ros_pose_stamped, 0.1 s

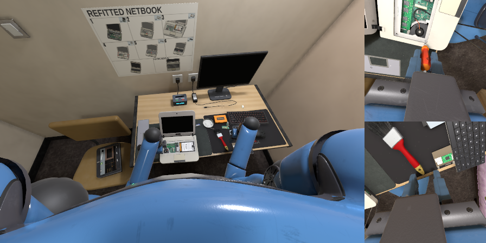R 358 -364 855, -1 1 -100, -18 -98 -1, 32. L 332 110 867, 0 0 -100, -100 -5 0, 20. Base. Head -5 60. Camera 96 -5 1614, 49 -4 -87, -8 -100 0
right_pose: {position: {x: 0.3577, y: -0.3636, z: 0.8553}, orientation: {x: -0.996, y: 0.092, z: 0.003, w: 0.003}}
right_gripper: {position: 0.0324}
left_pose: {position: {x: 0.3315, y: 0.1096, z: 0.8668}, orientation: {x: -0.725, y: 0.689, z: 0.000, w: 0.000}}
left_gripper: {position: 0.0197}
base: {forward: 0.0000, left: 0.0000, turn_left: 0.000}
head: {pan: -0.081, tilt: 1.051}

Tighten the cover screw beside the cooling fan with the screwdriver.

right_pose: {position: {x: 0.3578, y: -0.3636, z: 0.8551}, orientation: {x: -0.996, y: 0.092, z: 0.003, w: 0.003}}
left_pose: {position: {x: 0.3316, y: 0.1096, z: 0.8676}, orientation: {x: -0.866, y: 0.501, z: 0.001, w: 0.000}}
left_gripper: {position: 0.0001}
base: {forward: 0.0001, left: 0.0000, turn_left: 0.000}
